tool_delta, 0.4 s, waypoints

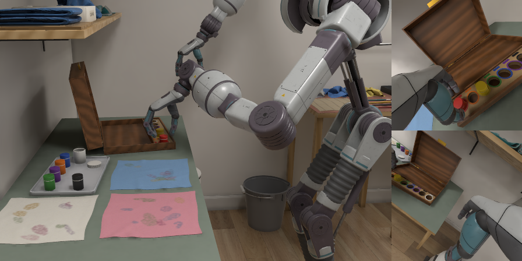R -34 344 2137, 1 100 0, -98 1 -19, 62, tips 21 2 153, 21 114 155, 8 55 93. L -127 488 1614, 0 100 -1, 99 0 14, 47, tips 21 -24 153, 30 -91 155, 5 -91 154. Base. Camera 553, 0 29 96, 100 0 0

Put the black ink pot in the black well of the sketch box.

R500500500500500500501t500499500i500501500m500500500 L472469458500500502501t500501500i500500500m500499500
